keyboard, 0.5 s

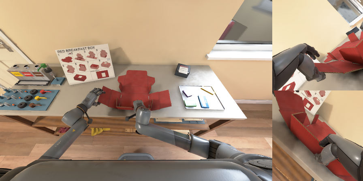R 3 650 328, -2 99 11, -15 -11 98, 0, tips 17 40 122, 24 55 123, 6 52 123, -13 52 120. L -250 572 387, 28 72 64, -30 70 -65, 61, tips 17 -7 123, 27 -85 125, 6 -85 125, -16 -85 121. Base. Head 0 52. Camera 669, 0 79 62, 100 0 0

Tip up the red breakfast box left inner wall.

R> d1 f1 w1 L> d78 r59 w10 k11 e5 j6 x6 thumb 0 -6 0 index 0 2 0 middle 0 2 0 ring 0 5 0
